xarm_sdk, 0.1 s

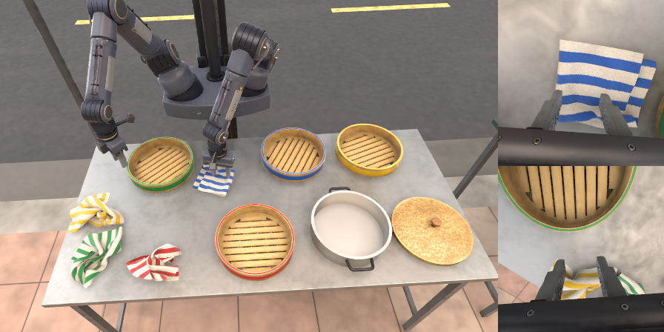R 468 -346 931, 0 0 -100, 74 68 0, 40. L 453 -2 794, 0 0 -100, -29 -96 0, 48. Base. Camera 1286 63 1796, -65 4 -76, 8 100 -2
right.set_servo_cartesian([467.8, -346.5, 930.9, -180.0, 0.0, 132.6])
right.set_gripper_position(310)
left.set_servo_cartesian([453.0, -1.7, 794.5, 179.8, 0.2, -16.9])
left.set_gripper_position(371)
base.move(0.0, 0.0, 0.0)

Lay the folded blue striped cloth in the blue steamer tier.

right.set_servo_cartesian([467.8, -346.3, 930.9, -180.0, 0.0, 132.6])
left.set_servo_cartesian([462.8, 25.0, 796.0, 179.8, 0.0, -13.6])
left.set_gripper_position(306)
base.move(-0.1, 0.2, 0.0)
